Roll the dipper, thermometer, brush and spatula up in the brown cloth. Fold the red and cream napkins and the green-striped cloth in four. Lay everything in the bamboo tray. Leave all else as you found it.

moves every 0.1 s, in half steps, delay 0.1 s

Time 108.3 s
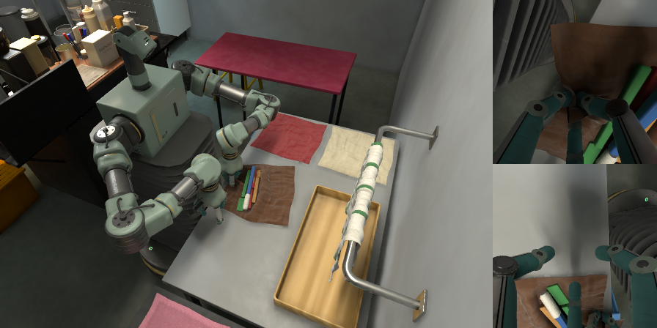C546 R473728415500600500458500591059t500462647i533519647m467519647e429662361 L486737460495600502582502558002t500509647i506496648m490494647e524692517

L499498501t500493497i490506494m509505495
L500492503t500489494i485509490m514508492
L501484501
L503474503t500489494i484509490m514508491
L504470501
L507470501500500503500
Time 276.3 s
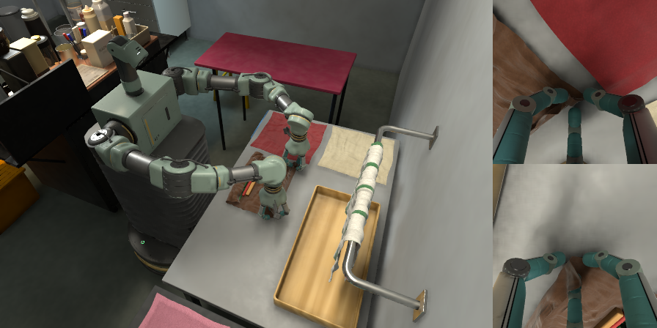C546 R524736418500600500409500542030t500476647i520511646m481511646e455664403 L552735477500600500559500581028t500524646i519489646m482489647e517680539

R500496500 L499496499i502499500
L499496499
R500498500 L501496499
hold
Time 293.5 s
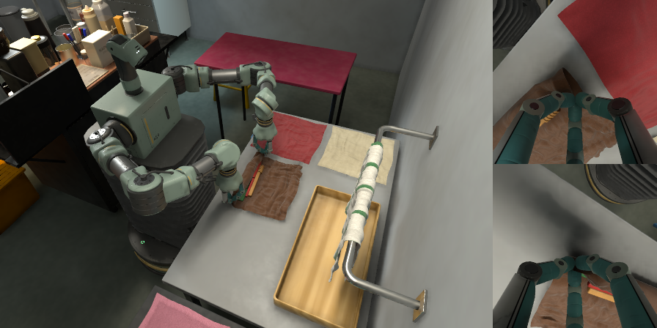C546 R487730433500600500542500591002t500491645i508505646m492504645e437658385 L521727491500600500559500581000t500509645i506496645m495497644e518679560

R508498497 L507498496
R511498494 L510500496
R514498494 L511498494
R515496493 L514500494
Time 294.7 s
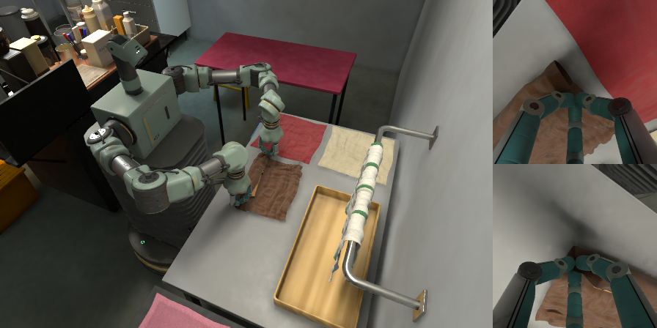C546 R494731430500600500542500591002t500491645i508505646m492504645e440658387 L527728488500600500559500581000t500509645i507496645m495497644e518679557

R514504494 L511508494
R514504494 L510508496
R511506494 L507506496
R508504497 L506504497
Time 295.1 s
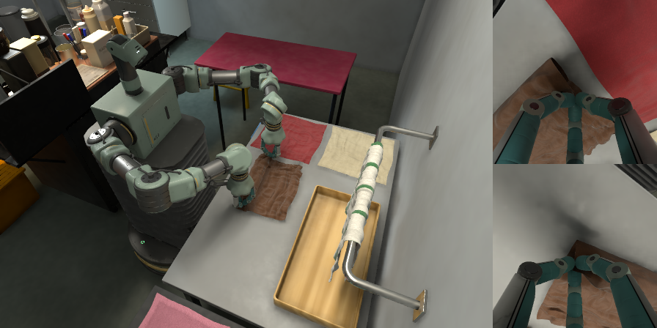C546 R497732428500600500542500591002t500491645i508505646m492504645e441659388 L529730487500600500559500581000t500509645i507496645m495497644e518680556

R506502497 L503502497
hold
hold
hold
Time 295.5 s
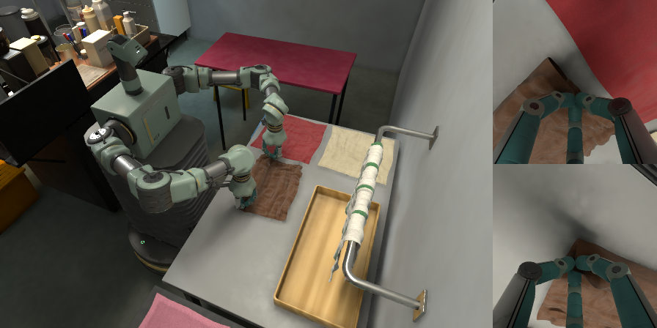C546 R498732428500600500542500591002t500491645i508505646m492504645e442660388 L530731486500600500559500581000t500509645i507496645m495497644e518680555

R500498500 L500498500
R501500499 L500500500
R503500497 L501502499
R504502498 L504506498
R506502497 L506508497
R506504497 L504510498
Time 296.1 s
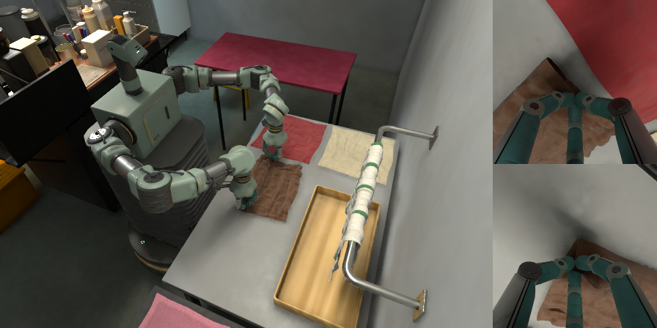C546 R499733427500600500542500591002t500491645i508505646m492504645e442660388 L530732486500600500559500581000t500509645i507496645m495497644e518681555

R506506497 L501510499
R506506497 L500510500
R504506498 L497510500
R503506497 L496508502
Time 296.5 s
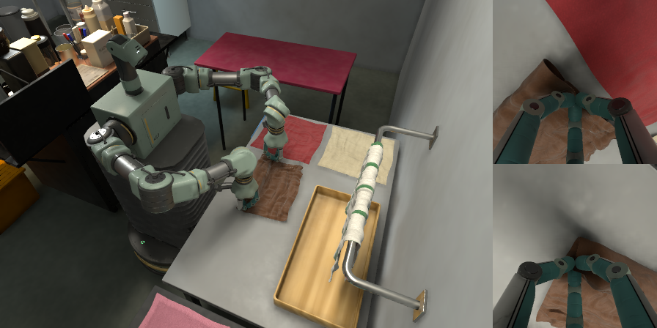C546 R500734427500600500542500591002t500491645i508505646m492504645e443661389 L531734486500600500559500581000t500509645i507496645m495497644e518682555

R500506500 L496506502
R500504500 L497504503
L497502503
hold
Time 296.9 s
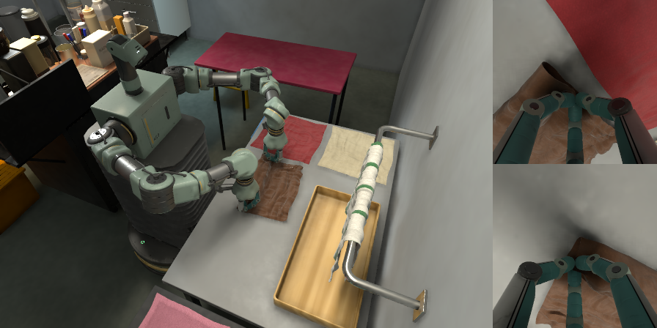C546 R501735427500600500542500591002t500491645i508505646m492504645e443662389 L531735486500600500559500581000t500509645i507496645m495497644e518683555

hold
hold
R496498499 L499496501
R497496497t500504498i492496495m507496496 Lt500495497i494504496m505503496
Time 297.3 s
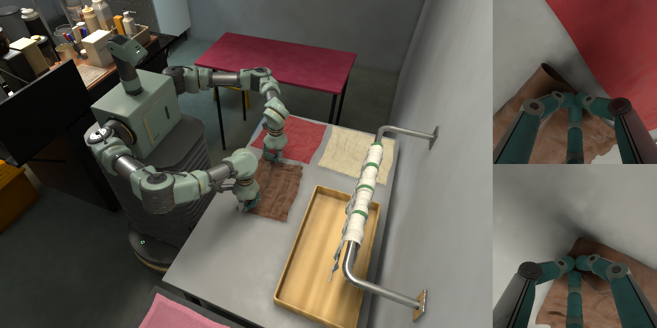C546 R501735427500600500542500591002t500491645i508505646m492504645e443662389 L531736486500600500559500581000t500509645i506496645m495497644e518683555

R496496496t500496500i501501499m499501499 L500494503t500503500i502499500m497498500
R496494496t500489501i508505500m491506501 L500494506t500511501i510494501m489493502
R496494496t500487501i510506501m489507501 Lt500512501i512493502m486492503
R496494496i510506502m489507502 L500496506t500510501i511494502
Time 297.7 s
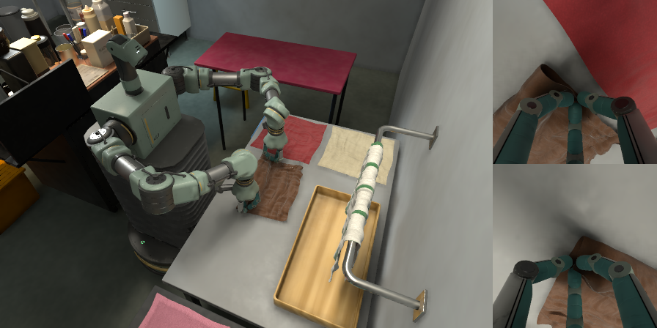C546 R501735426500600500542500591011t500485646i512507645m489506645e443662389 L531735486500600500559500581010t500515646i511493645m490494645e518683555

R496494496t500496501i506503501m494503501 L499496504i506497501
R496496496 L500494506
R494496494 Lm500499500
R496496496 L500494506
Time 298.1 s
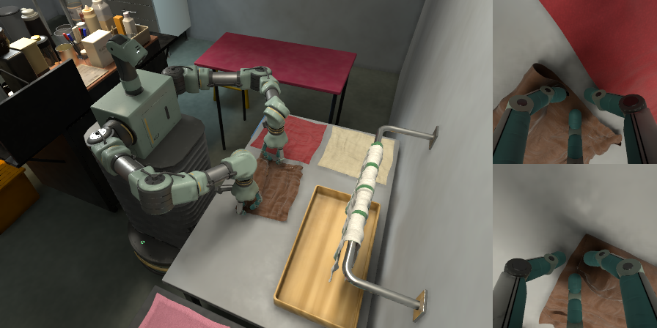C546 R500735425500600500542500591028t500478647i519511646m481511646e442661388 L531735487500600500559500581028t500522646i519489646m481489647e518683556

hold
hold
hold
hold
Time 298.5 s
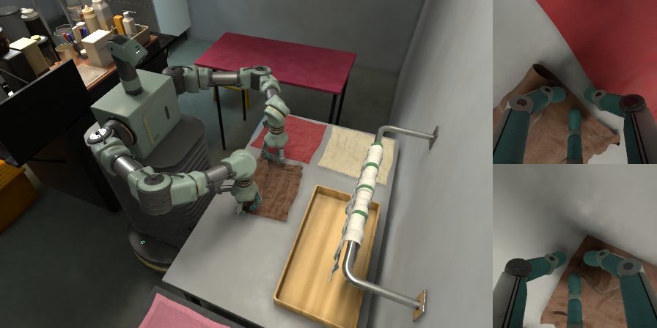C546 R500735425500600500542500591028t500478647i519511646m481511646e442661388 L532735488500600500559500581028t500522646i519489646m481489647e518682557

R497494497t500499500i500501500m499501500 L499494501m499500500
R497490497t500497500i502501500m498502500 L499490501t500501500i501499500
R497482494 L500486503
R498478493t500496500i503502500m497502500 L503482503t500502500i502499500m498499500
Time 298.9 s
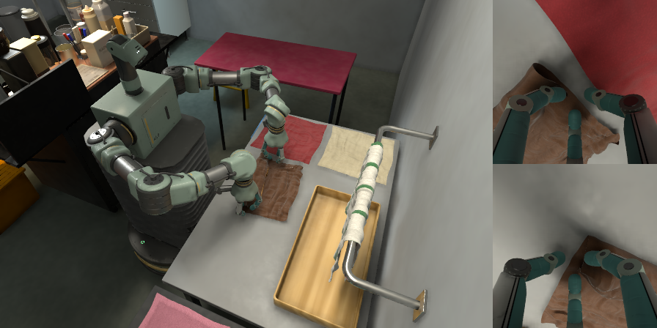C546 R500734424500600500542500591030t500477647i520511646m480512646e441661388 L532734488500600500559500581029t500523646i519489646m481489647e518682557

R500474492t500496500i503502500m497502500 L504478504
R501472490i503502500m497502500 L506474503t500502500i502499500m498499500
R505472491501494499500t500496500i504502500m496502500 L507472501
R507472493501488499500t500497500i504502500 L507470498t500502500i502499500m498499500
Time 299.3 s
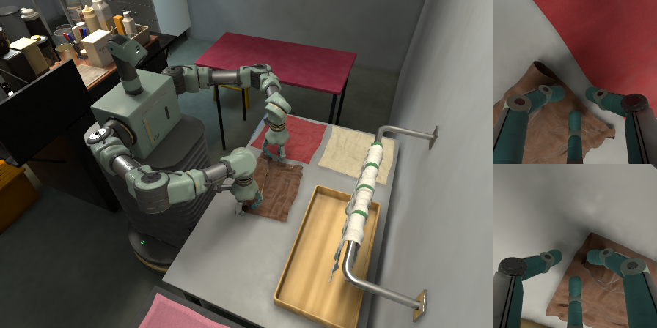C546 R500730423500600500542500591038t500472647i523513646m477514646e441659387 L533731488500600500559500581033t500525646i521488647m479488647e518680557

R510474493500482500500t500495500i504503500m496502500 L508472497
R511474494500478500500i503502500m497502500 L510474496t500502500i502499500m498499500
R515478495500476500500t500495500i504503500m495503500 L513474493
R517480497500476500500 L512476490
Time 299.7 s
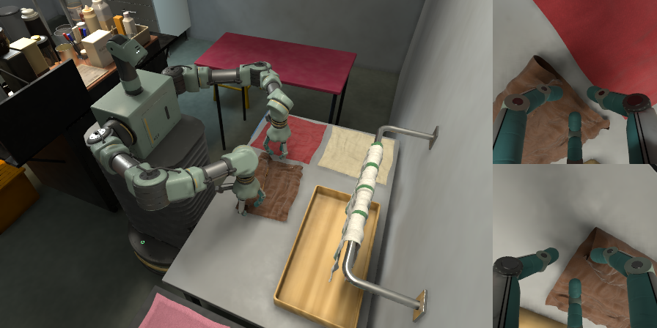C546 R502726421500600500533500594048t500467647i527516646m473516646e440657388 L534727488500600500559500581037t500527646i523487647m477487647e518677556

R517482497499478499500t500496500i504502500m496502500 L511478488t500501500
R516484498499480499500t500497500i503502500m497502500 L511482488
R513488498499484499500i503501500 L510486493
R508492500500488500500 L507490493
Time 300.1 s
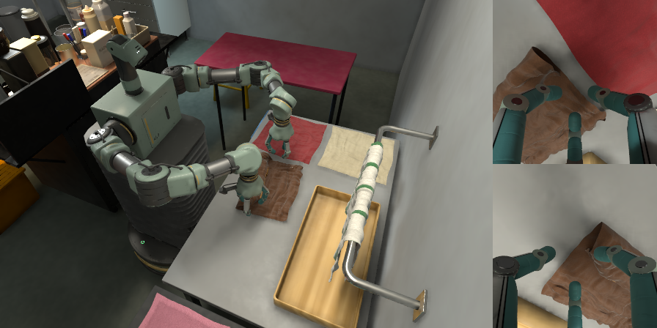C546 R505724421500600500521500598057t500463647i531518647m468518646e442655390 L537724486500600500559500581039t500528646i523486647m477486647e518675554

hold
R500496500
hold
L499496501
hold
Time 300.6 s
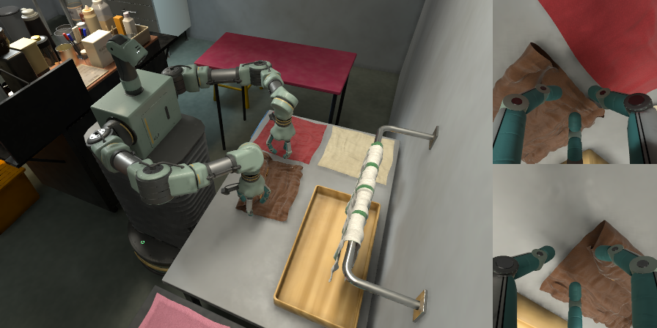C546 R506723421500600500517500599059t500463647i533519647m468519647e443655391 L537723485500600500559500581039t500528646i523486647m477486647e518674552

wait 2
R504498498500496500500 L501498499
R511498497500492500500i499500500m500499500 L507498496
R521498495500486500500 L515498493
R530500492500480500500t500501500 L521498490
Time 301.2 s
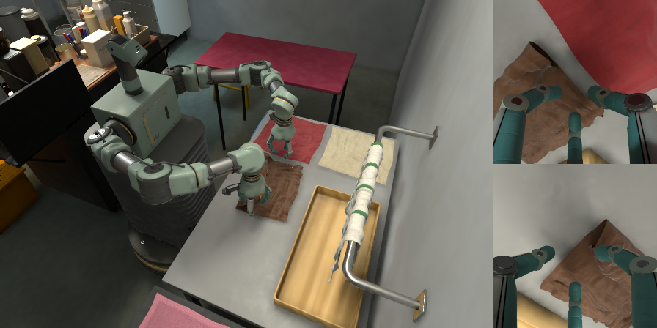C546 R507723420500600500515500599059t500463647i533519647m468519647e443655391 L538723484500600500559500581039t500528646i524486647m477486647e518674552

R539500488500474500500t500505499i495497499m505497499 L528500485
R546502486500470500500t500503500i498499500m502499500 L531500482
R551502485499466499500t500504499i496498499m504498499 L533502479
R552504486499466499500t500501500i501500500m500501500 L533504479
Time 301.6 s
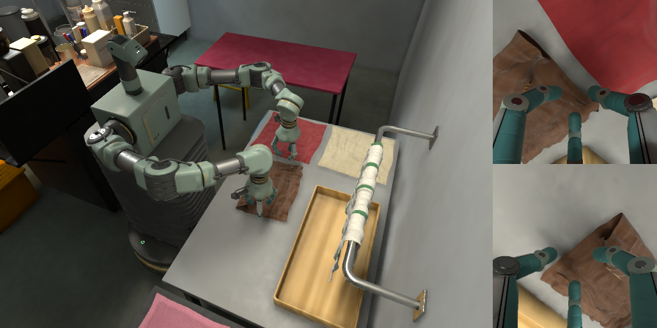C546 R514724418500600500501500600053t500466647i530517646m470517646e447656395 L543724482500600500559500581039t500528646i524486647m477486647e518673548

R552506486499466499500t500499500i500500501m500500501 L532506481
R551508487500468500500t500499501m500500501 L532508481
R551512487500470500500t500499500 L529512481
R548516490500472500500 L528516479
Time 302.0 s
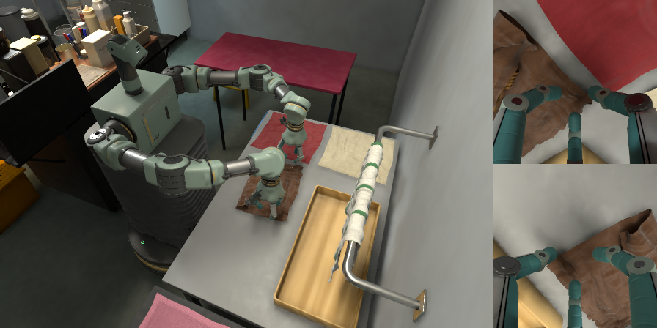C546 R523725416500600500482500598053t500466647i530517647m470517647e453658401 L549725479500600500559500581039t500528646i524486647m476486647e518673543

R544518492499476499500 L522518482
R538518495500480497500 L518518484
R528514496500484497500 L514514488
R518512498500488497500 L508512491
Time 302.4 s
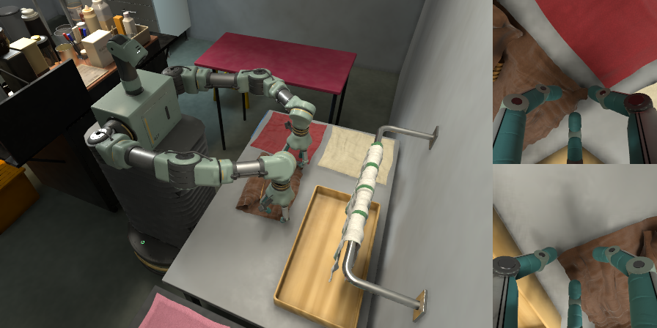C546 R530729415500600500469500595052t500466646i530517647m471517647e459662408 L553728476500600500559500581039t500528646i524486647m476486647e517674537

R510506498 L504506496
R503502500 L500502497
hold
R496498502500500500500
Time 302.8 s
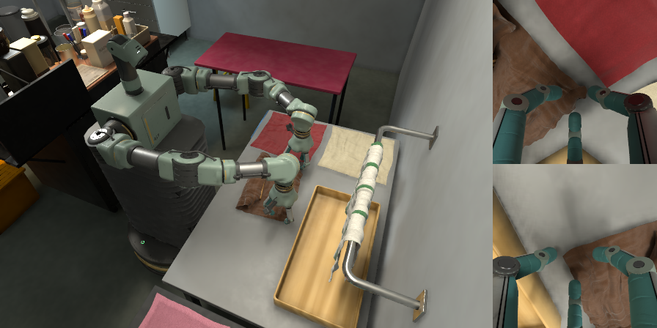C546 R532730414501600500465500594052t500466646i530517647m471517647e461664411 L554730475500600500559500581039t500528646i524486647m476486647e517675535

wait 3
R497498503 L497500500
R499500504500498500500t500499500i501500499m499501500 L500502500i501499500m499499500
R499504507 L501506499
R497508509500496500500t500498500i502501500m498501500 L503508500t500501500
